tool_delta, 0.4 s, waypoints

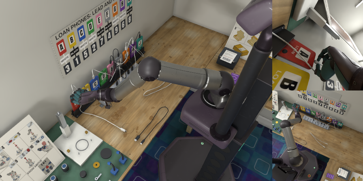R -336 1001 837, -85 -4 53, -52 -9 -85, 1, tips 15 36 106, 19 58 108, 7 45 63, -10 43 56, -22 41 51. Base. Camera 1168, 0 76 65, 100 0 0

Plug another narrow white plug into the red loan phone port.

R504504499491501495499t507517491i504482486m500500500r500500500l500500500 B500500500
